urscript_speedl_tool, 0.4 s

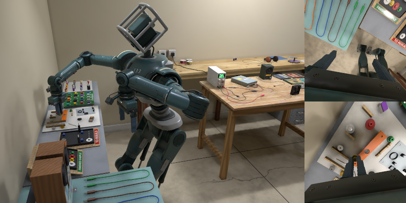R -577 694 1355, 0 100 0, 39 0 92, 11. L -105 523 923, 0 100 0, -49 0 87, 110. Base. Camera 755, 0 41 91, 100 0 0

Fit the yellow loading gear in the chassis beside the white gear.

speedl(in_tool([-0.264, -0.089, -0.057, -0.01, 0.00, 0.82]), a=5) # right
rq_move(236) # right
speedl(in_tool([0.000, 0.000, 0.000, 0.00, 0.00, 0.00]), a=5) # left
rq_move(0) # left
set_base([0.000, 0.000, 0.000])
